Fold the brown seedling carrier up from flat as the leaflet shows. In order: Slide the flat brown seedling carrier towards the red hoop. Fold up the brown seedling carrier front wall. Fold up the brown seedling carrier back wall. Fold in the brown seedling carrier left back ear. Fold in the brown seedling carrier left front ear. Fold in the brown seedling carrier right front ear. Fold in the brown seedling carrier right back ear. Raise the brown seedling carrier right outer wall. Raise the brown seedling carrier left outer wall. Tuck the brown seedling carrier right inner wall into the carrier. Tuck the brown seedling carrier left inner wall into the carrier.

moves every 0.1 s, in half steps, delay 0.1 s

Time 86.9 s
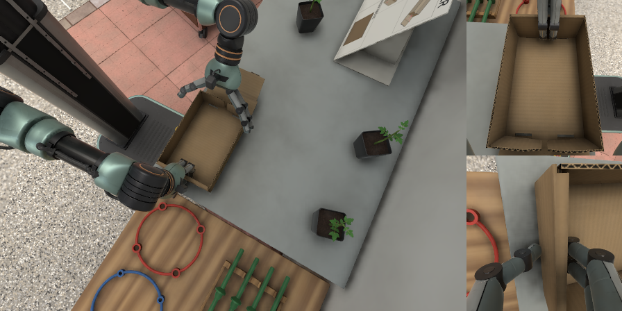C576 R464665275511597522545475586008t500489644i512513646m488513645e387594295 L486644314474579445412504547126t500602626i512399629m488398629e431595384

hold
Rm500499500
L498498501
Rm500498500 L497498502
hold
Rt500502499
Ri500497499
hold
L500494500496506498500t500492507i500510506m500510506
L502484503491514492500t500488510i500513508m500513508
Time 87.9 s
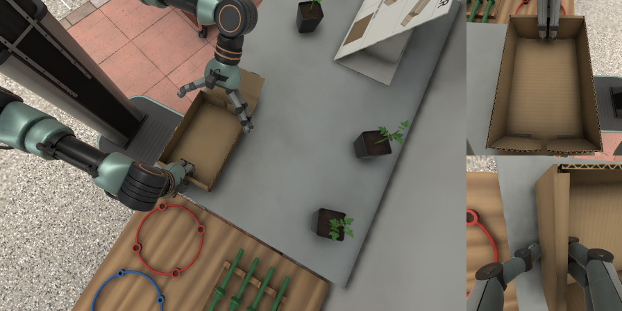C576 R464665275511597522545475586007t500489645i512513646m488513646e386594295 L485644314474579445412504547126t500602626i512399629m488398629e431595384

L503474505489520488500t500488510i500513509m500513509
L502468508488524486500t500487510i500511508m500512508
L503462510485524486500t500487509i500513509m500512509
L505460509485524486500t500487508i500514508m500514508
L504464507486524487500t500487506i500515506m500514506
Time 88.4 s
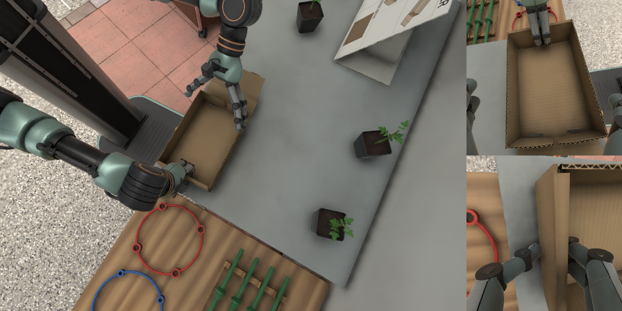C576 R464665275511597522545475586007t500489645i512513646m488513646e386594295 L486637315472576441422517560126t500585639i512415641m488415640e432595387

L506468506486524487500t500489503i500514503m500515503
L503476505486524487500i500510502m500511502
L501482502484524484500i500513501m500512501
L501488502483524482500t500499500i500512500m500513500
L501490502480522482500t500497500i500511499m500512500
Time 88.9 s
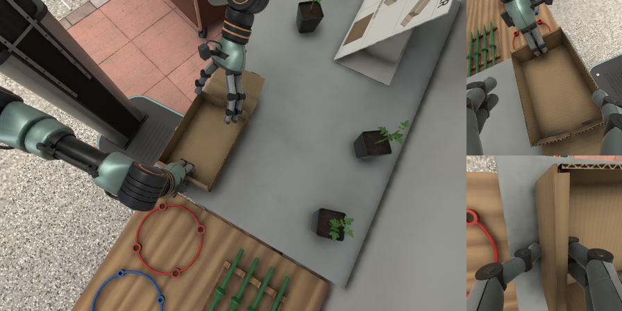C576 R464665275511597522545475586007t500489645i512513646m488513646e386594295 L487630316468572438439534572119t500570645i512435647m488434647e436595389

L502492499481522483500t500489500i500510499m500512500
L502492499480522482500t500488500i500511500m500512500
L502492499480522482500t500489500i500513500m500512500
L500494500480522482500t500491500i500513500m500512500
L502496499482524481500t500491500i500512500m500512500
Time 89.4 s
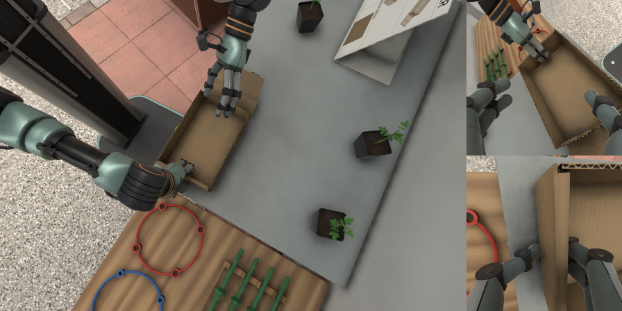C576 R464665275511597522545475586007t500489645i512513646m488513646e386594295 L488628316466566433461555574089t500559645i512452647m488453647e437595392

L502496499482522481500t500491500i500512500m500512500
L502496499480522482500t500490500i500512500m500512500
L503498501480522482500t500489500i500512500m500512500
L502498499479522480500t500489500i500512500m500512500
L499500494477518481500t500489500i500512500m500512500
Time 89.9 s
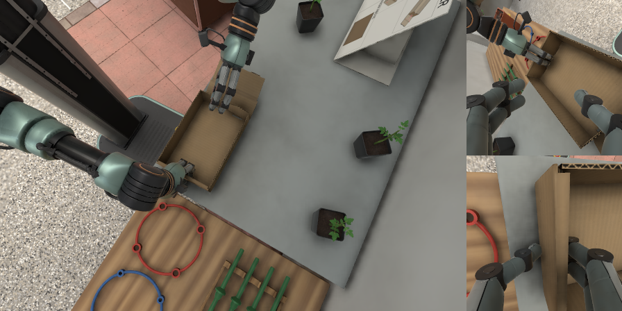C576 R464665275511597522545475586007t500489645i512513646m488513646e386594295 L489627316463560429487572568058t500545646i512470647m488470647e440594393

L494502485476516482500t500488500i500511500m500511500
L490508478474516483500t500488500i500505500m500505500
L487508470473516481500t500488500i500504500m500504500
L487510466473514481500t500488500
L485512462477512484500t500496500i500501500
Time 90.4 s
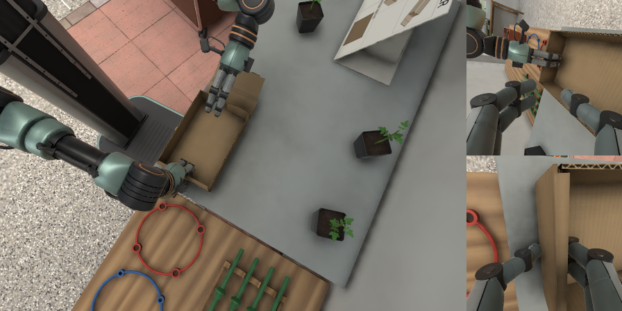C576 R464665275511597522545475586007t500489645i512513646m488513646e386594295 L488629312461552424507584553031t500530646i512482647m488482647e440594392

L487514461484508488500t500494498i500507498m500507498
L488516459492504493500t500497500i500501500m500501500
L487520454t500494499i500504499m500504499
L487524450t500488496i500507497m500507497
L488528447498500501500t500499500i500499500m500499500
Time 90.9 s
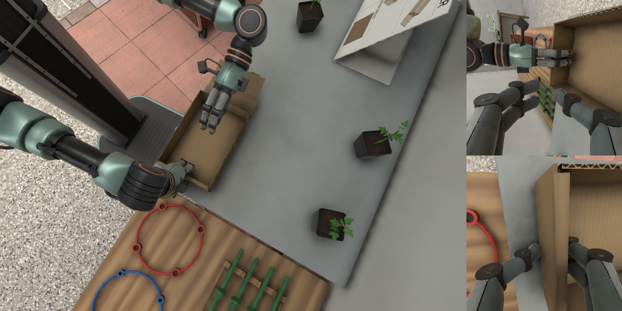C576 R464665275511597522545475586007t500489645i512513646m488513646e386594295 L485633301460544420520590539016t500519645i512486646m488486646e439593385

L488530447t500501501i500496501m500496501
L486530448498500501500
L484528449498500501500
L484530449498500501500
L485530453498500501500
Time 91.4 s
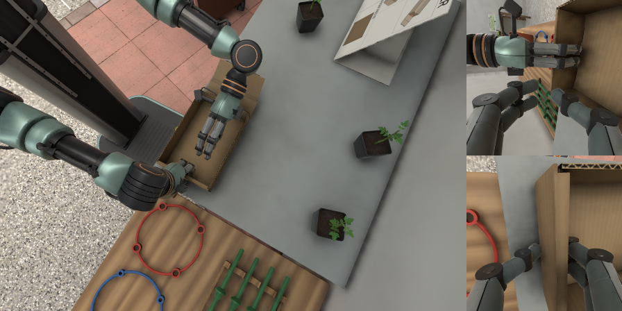C576 R464665275511597522545475586007t500489645i512513646m488513646e386594295 L482641287459542419519591537015t500517645i512485646m488485646e442590374

L484530456
L484530461
L484532465
L485530474
L487524482
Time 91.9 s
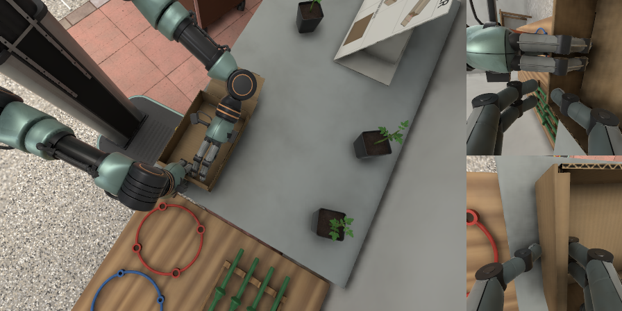C576 R464665275511597522545475586007t500489645i512513646m488513646e386594296 L478649276458541419518591536016t500517645i512484646m488484646e448585366

L493518492
L498514497
L499514503
L500512504502498499500
L500514507503500498500
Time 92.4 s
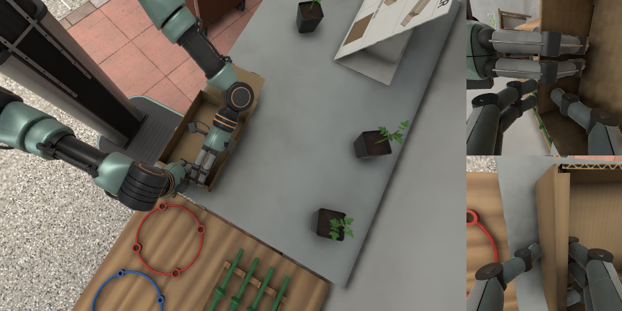C576 R464665275511597522545475586007t500489645i512513646m488513646e386594296 L477654273459541419518591536017t500517645i512483646m488483647e456579361

L500514507505500497500i500503500e533470485
L501514509m500506499e528476488
L501514509505500497500i500508498e506496499
L501514509i500511498m500511498
Li500514497m500514497
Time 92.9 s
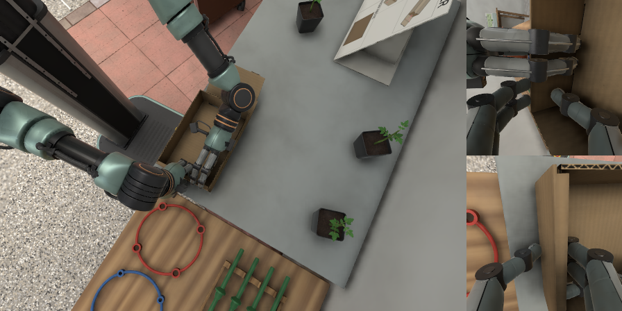C576 R464665275511597522545475586007t500489645i512513646m488513646e387594295 L477656274459542419519591537024t500517645i512476648m488476648e461575359

L497510506504498500500i500516496m500516496
Li500518495m500518495
Li500519495m500519495e497504502
Li500521494m500520494
Li500521494m500521494
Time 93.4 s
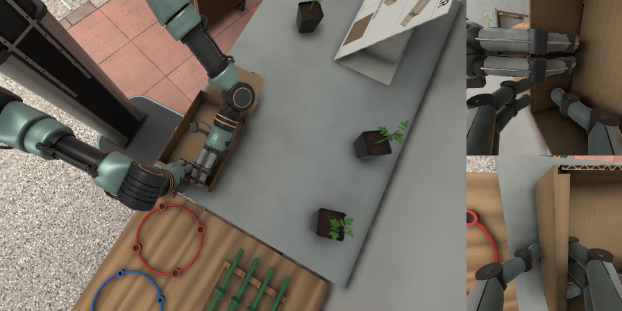C576 R464665275511597522545475586007t500489645i512513646m488513646e387594295 L478656274459542419520591537024t500517645i512476648m488476648e460576360

Li500522493m500521493
Rt500501500i500499500m500499500 L499508505503500501500t500506500i500516494m500515494e484516509
Rt500499500i500499500m500499500 L499496505499500503500i500515493e463534519
Rt500498500i500501500m500502500 L501482509m500513494e447546528
Rt500497500i500503500m500503500 L506466518500498500500i500511495e443544533
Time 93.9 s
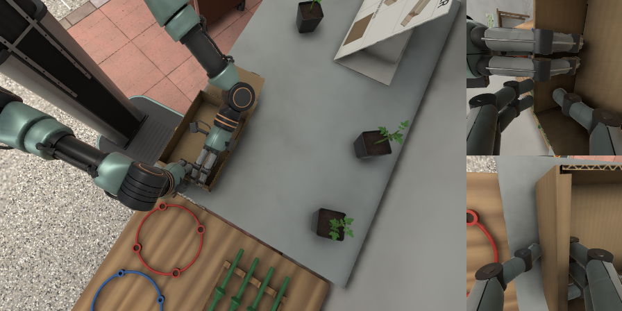C576 R464665275511597522545475586008t500489645i512513646m488513646e387594295 L477655273459541419519591536023t500521645i512481647m488481646e457578361

Rt500496500i500504500m500504500 L509456527i500506497m500506497e447538536
R498496501t500489501i500509500m500508500 L511448547i500492503m500492503
R497494499t500486500i500508500m500508500 L516450567i500488504m500488504
R497492499t500485500 L521454585500502500500i500488504m500488504
R498492501t500489500 L526458596503502498500
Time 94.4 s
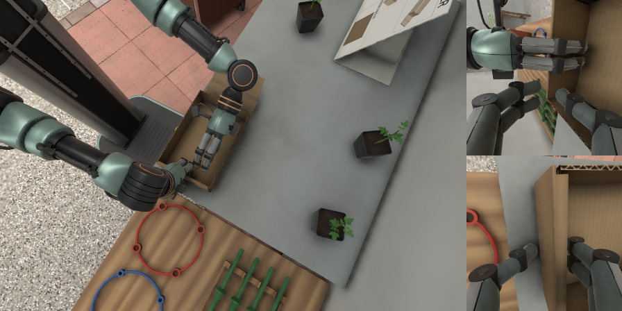C576 R464664275511597522545475586024t500480645i512520646m488520646e386594295 L481645283460542418519591537021t500523645i512486644m488485644e444589371

R500484500503500498500t500497500i500502500 L522460601510502497500i500496501
R499472498509500495500t500503500 L519462605517502493500i500498501
R496460498517500490500 L518464603517502490500
R495452496522500487500 L519468605519502489500
R495452496529500486500 L524476602518504492500
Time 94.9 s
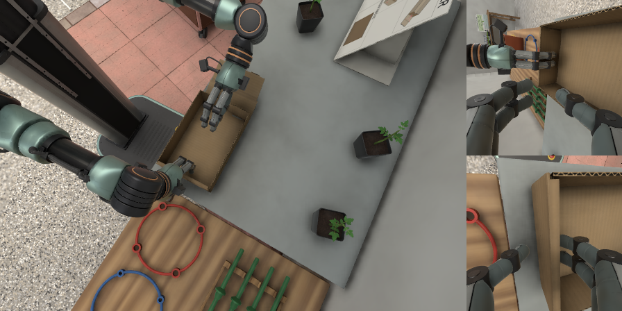C576 R464660275513596526544471585034t500472645i512524646m488524646e384594293 L486636305461550423523586545028t500523645i512478646m488479646e439594389

R494456494534500483500 L531484598517504493500
R494466490536500482500 L544490599512502493500
R493478488536500482500 L548496599510500494500
R491488489536500482500 L550500598510500494500
R491494489534500483500 L549504596510500494500
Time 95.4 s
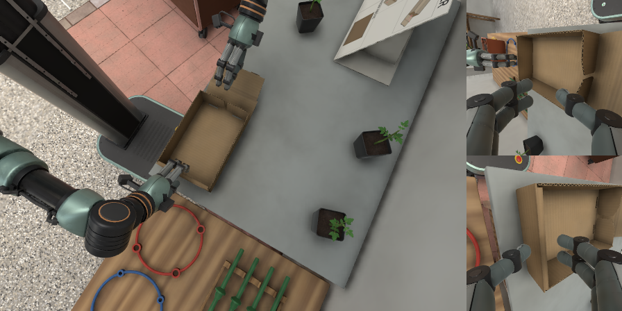C576 R463649273527580553537441571033t500475645i512524646m488524646e377595280 L496632334464564432530577557028t500523645i512478647m488479646e445592408

R493498492522500487500 L546512587509500495500
R498498497 L541524578507500496500
L532542563505500497500
L524554549503500498500
R498498501 L512540528
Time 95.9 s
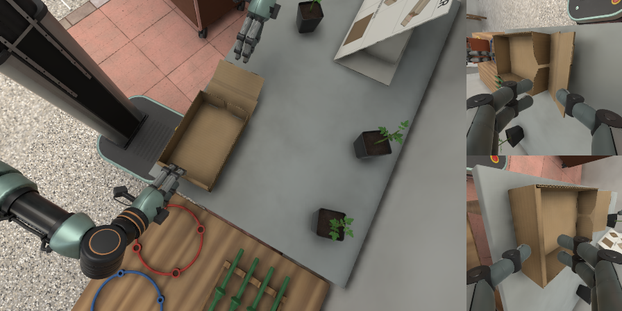C576 R463648272534568565532427560033t500475645i512524646m488524646e375594273 L507637356467570437533571562028t500523645i512478647m488479646e453586420

L504516511502500499500
hold
hold
hold
L497498499
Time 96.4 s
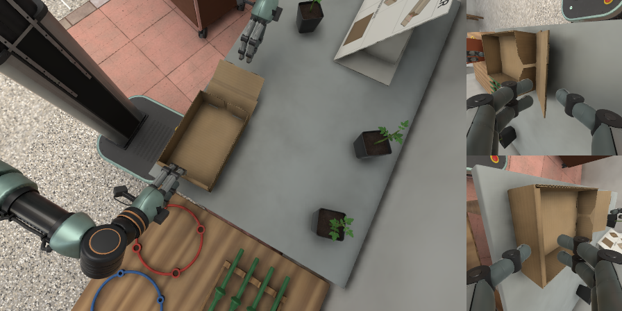C576 R463648272534568565532427560033t500475645i512524646m488524646e375594274 L509643359467571438534571562028t500523645i512478647m488479646e454586420

R498500501505500497500t500506500i500496500m500495500 L499502503
R501502502514498492500t500508500 L502508508
R500506500522498490500t500503500i500496500 L504514514
R499512498522500490500t500503500i500496500m500495500 L506520518
R498518497517500490500t500502500i500496500 L506526518
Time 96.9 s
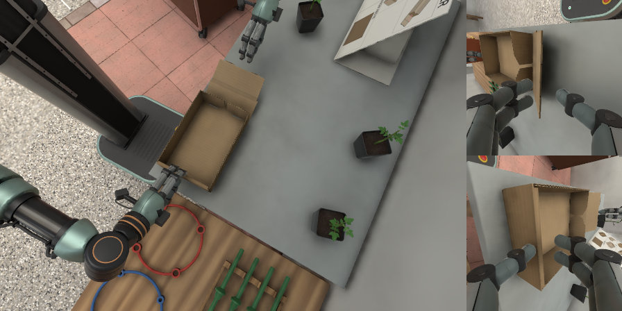C576 R463649273536561571528421554023t500480645i512521646m488520646e376593271 L510645361467571438534571562028t500523645i512478647m488479646e455586420

R499520498512500493500t500501500i500499500m500499500 L505528516
R498520501509500495500t500509497i500494498m500494498 L503528510
R498518501t500501500i500499500m500499500 L500528504
R497518502t500507498i500494498m500493498 L498528501
R497516499t500497502i500501501m500501501 L496528498
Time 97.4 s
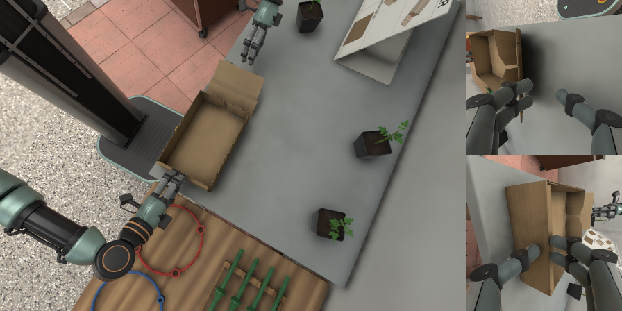C576 R463654272539551577523414545014t500485644i512516646m488515646e380592268 L511653364467571437533571562028t500523645i512478647m488479646e457585417

R496516500t500501500i500498499m500496499 L493526488
R496516500 L485522474
Ri500495499 L480500461
R498508504 L477466456
R499504505 L474444455
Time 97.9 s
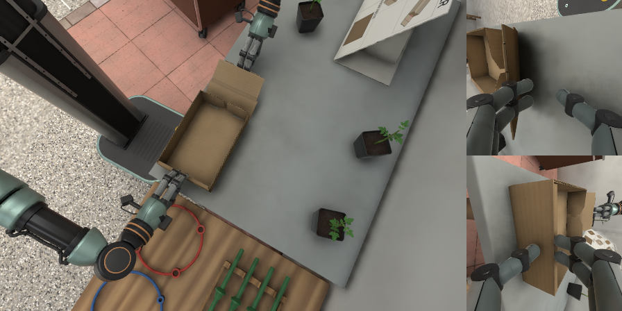C576 R463655272540550577522413545018t500486644i512520646m488520647e381591268 L509656358467571438534571562028t500523645i512478647m488479646e456587413

L470444448
L469452442m500499501
Rm500494499 L466462437
L465472435m500499500
L465484439
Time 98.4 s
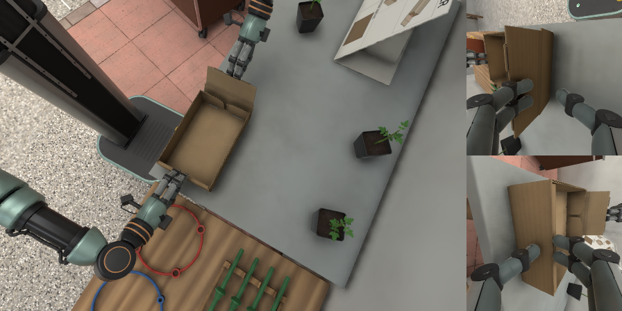C576 R463655272539550577522414545016t500486644i512519646m488519646e381591268 L501645344467571438534570563028t500523645i512478647m488478647e448590412

L470492444
L476500454
L480506465
L485512474
L488518479
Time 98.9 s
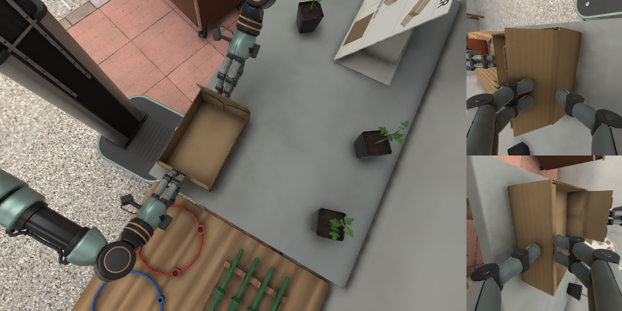C576 R463655272539550577522414545016t500486644i512519646m488519646e381591268 L494644332467571438534571562028t500523645i512478646m488479646e443593403

L493526488m500499501
L496528493m500499501
L496530498503498498500
L497530499507498496500
L497530499513500495500
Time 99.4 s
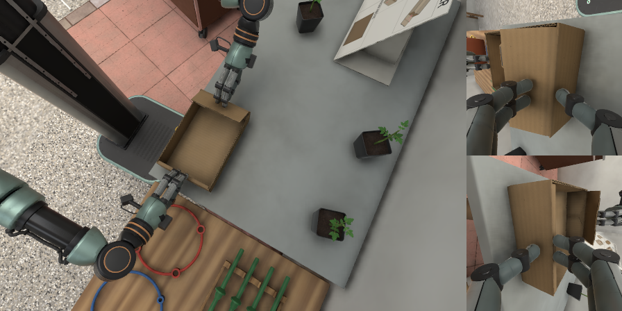C576 R463655272539550577522414545016t500486644i512519646m488519646e381591268 L493650329468571438533570563030t500523645i512477647m488475647e442594399

L498528497520500491500m500503499
L498528497525500488500i500504499m500504499
L498526497526500485500
L498528497529500483500i500504499m500504499
L495528496532500484500
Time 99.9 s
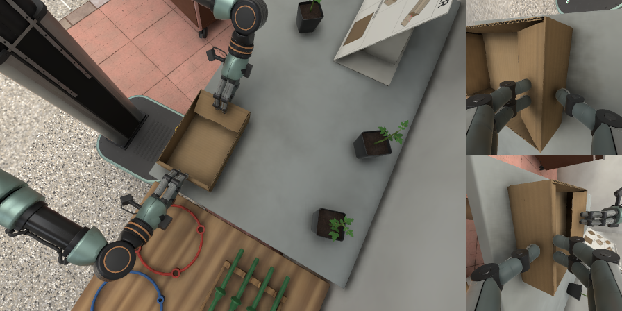C576 R463655272539550577522414545016t500486644i512519646m488519647e381591268 L493656328475584451539555574030t500523645i512476646m488476647e438594393

L496530498532500484500i500504499m500504499
L496526498532500484500m500505499
L497522499532500484500t500498500i500503500m500503500
L500516500524500486500t500495498i500504499m500504499
L501508502t500492498i500505499m500505499
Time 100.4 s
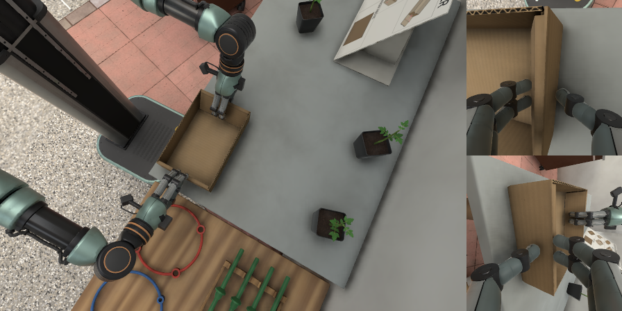C576 R463655272539550577522413545016t500486644i512519646m488519647e381591268 L492663327487596475545528585028t500523645i512477646m488478646e432594382

Lt500495499i500504499m500504499
hold
Lt500499500i500502500m500502500
L500500500502500499500t500494498i500506498m500506498
L500500500503500498500t500485494i500513496m500513496
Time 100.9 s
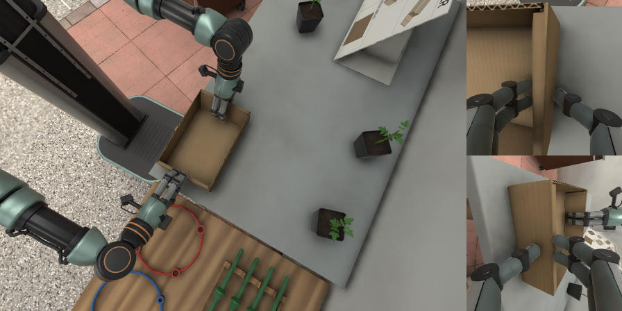C576 R463655272539550577522414545016t500486644i512519646m488519647e381591268 L492663327489597478545524586024t500520645i512478646m488479646e431594379

L501502502t500476488i500521492m500521492
L501502506
Lt500476489m500519493
L502500508t500477489
L504500507499500503500i500519493
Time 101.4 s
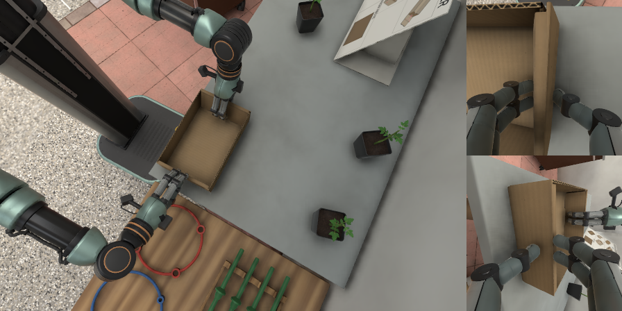C576 R463655272539550577522413545016t500486644i512519646m488519647e381591268 L492664328490597480546523586019t500517644i512481645m488482645e430594379

L505500509493500504500
L505498509488500507500
L503496510486500508500
L502494508484500509500
L502494508483500507500t500479490i500521492m500521492
